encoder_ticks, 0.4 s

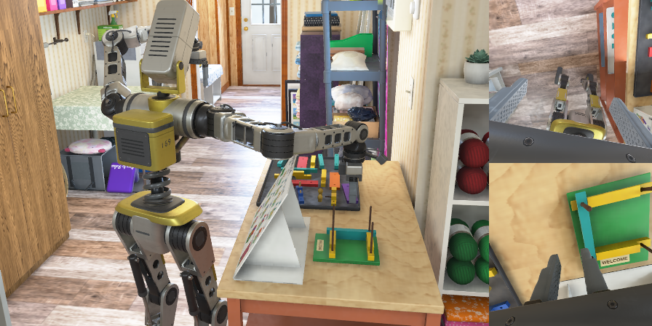R joints 86 121 -91 100 -89 85 48, 176 -609 139, 0 0 -100, -93 -37 0, 28. L joints 142 32 -110 95 -47 97 -122, 380 134 403, 0 0 -100, 0 -100 0, 110. Torso joints 467. Base. Camera -1282 -1118 797, 80 49 -34, 52 -86 -3
3022,3424,1016,3189,1038,3016,2591,28,3663,2417,796,3132,1515,3153,657,110,467,0,0,2048

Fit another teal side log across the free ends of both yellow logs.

2997,3261,1077,3240,1040,3049,2806,30,3663,2418,796,3133,1514,3152,657,110,468,0,0,2048
